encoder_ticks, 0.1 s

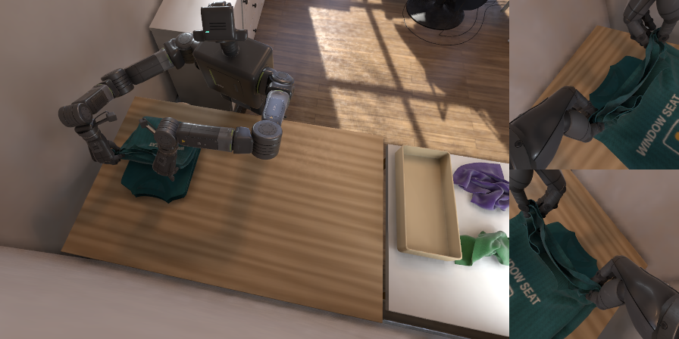R joints 95 30 -53 69 80 -101 -2, 593 -193 168, -30 -10 -95, 72 62 -30, 2, tips 14 33 125, 22 49 125, 4 51 127, -13 49 122, -28 49 110. L joints 120 20 -95 87 94 -79 66, 531 4 167, -31 -10 -95, -95 9 30, 2, tips 18 -31 125, 22 -50 126, 4 -47 126, -12 -47 122, -28 -87 110. Torso joints 178. Base. Camera 730 499 1070, -34 -21 -92, -49 87 -1
3129,2393,1446,2834,2961,897,2023,2,14,33,125,22,49,125,4,51,127,-13,49,122,-28,49,110,3418,2279,971,3043,3121,1151,2800,2,18,-31,125,22,-50,126,4,-47,126,-12,-47,122,-28,-87,110,178,0,0,2048

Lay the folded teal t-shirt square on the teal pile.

3123,2385,1442,2820,2952,909,2015,0,20,74,105,19,28,115,5,37,119,-12,48,122,-28,50,109,3408,2280,966,3039,3109,1160,2794,0,20,-68,107,18,-27,115,5,-37,119,-12,-47,122,-28,-89,109,178,0,0,2048
